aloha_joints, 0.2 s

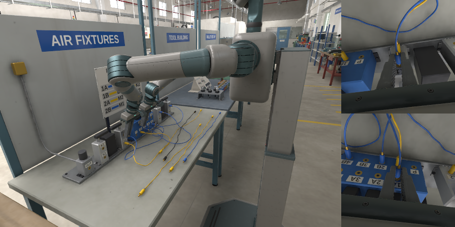R joints 79 7 -104 82 -121 70 -96, 685 44 935, 36 0 -93, -1 100 0, 13. L joints 90 34 -121 98 -118 52 -102, 685 211 934, 35 -1 -94, 0 100 -1, 13. Torso joints 853. Base. Camera -47 1017 1448, 44 -83 -35, -89 -45 -5
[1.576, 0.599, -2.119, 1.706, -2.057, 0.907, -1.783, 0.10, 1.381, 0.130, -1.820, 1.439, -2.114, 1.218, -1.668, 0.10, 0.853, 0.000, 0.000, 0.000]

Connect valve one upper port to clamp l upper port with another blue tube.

[1.567, 0.572, -2.111, 1.625, -2.016, 0.884, -1.844, 0.00, 1.376, 0.112, -1.814, 1.356, -2.095, 1.189, -1.729, 0.00, 0.853, 0.000, 0.000, 0.000]
